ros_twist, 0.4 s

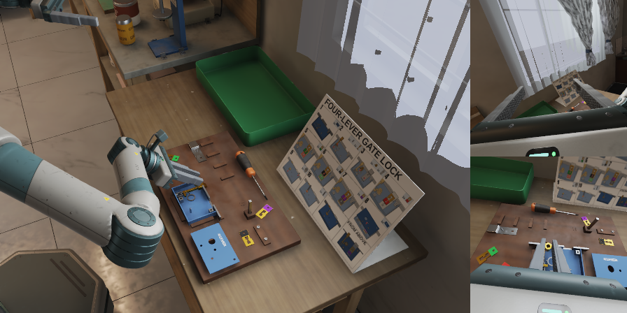R 537 -440 86, 65 -29 -70, -41 -91 0, 17. L 556 -101 513, 56 -83 -7, -83 -55 -12, 128. Base. Camera -51 -1135 1125, 51 47 -72, 67 -74 0

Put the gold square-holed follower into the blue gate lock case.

right_twist: {linear: {x: -0.035, y: -0.005, z: -0.038}, angular: {x: 0.00, y: 0.02, z: -0.04}}
right_gripper: {position: 0.000}
left_twist: {linear: {x: 0.001, y: 0.000, z: 0.000}, angular: {x: 0.00, y: 0.00, z: 0.00}}
left_gripper: {position: 0.128}
cmd_vel: {linear: {x: 0.000, y: 0.000}, angular: {z: 0.000}}
